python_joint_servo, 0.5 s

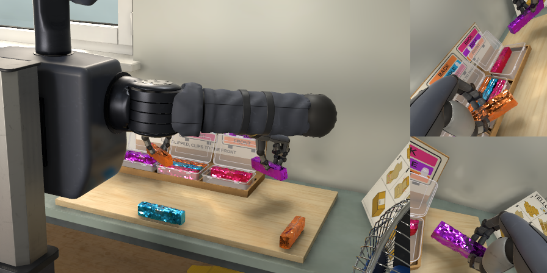R joints 85 61 -101 113 33 -79 97, 567 -337 141, 15 -11 -98, 82 -54 19, 22, tips 15 28 124, 24 65 126, 7 65 125, -10 43 56, -22 41 51. L joints 85 35 -101 107 43 -43 57, 554 17 131, 14 -12 -98, -78 60 -18, 22, tips 16 -26 124, 23 -64 125, 6 -63 125, -10 -42 56, -22 -42 51. Torso joints 703. Base. Camera -897 -731 701, 88 36 -31, 39 -92 4
right.servo_j([1.485, 1.060, -1.757, 1.973, 0.576, -1.384, 1.693])
right.gripper.move(0.022)
right.move_thumb(0.015, 0.028, 0.124)
right.move_index(0.024, 0.065, 0.126)
right.move_middle(0.007, 0.065, 0.125)
right.move_ring(-0.010, 0.043, 0.056)
right.move_little(-0.022, 0.041, 0.051)
left.servo_j([1.479, 0.610, -1.771, 1.869, 0.746, -0.750, 0.990])
left.gripper.move(0.022)
left.move_thumb(0.016, -0.026, 0.124)
left.move_index(0.023, -0.064, 0.125)
left.move_middle(0.006, -0.063, 0.125)
left.move_ring(-0.010, -0.042, 0.056)
left.move_little(-0.022, -0.042, 0.051)
torso.move(0.703)
base.move(0.000, 0.000, 0.000)

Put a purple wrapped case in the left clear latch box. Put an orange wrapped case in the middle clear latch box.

right.servo_j([1.459, 0.933, -1.804, 1.964, 0.394, -1.068, 1.542])
right.gripper.move(0.007)
right.move_thumb(0.016, 0.038, 0.121)
right.move_index(0.023, 0.059, 0.124)
right.move_middle(0.006, 0.059, 0.123)
right.move_little(-0.021, 0.040, 0.052)
left.servo_j([1.376, 0.698, -1.677, 1.926, 0.404, -1.164, 1.472])
left.gripper.move(0.008)
left.move_thumb(0.016, -0.038, 0.121)
left.move_index(0.023, -0.059, 0.124)
left.move_middle(0.006, -0.058, 0.123)
left.move_ring(-0.010, -0.044, 0.055)
left.move_little(-0.021, -0.041, 0.051)
torso.move(0.701)
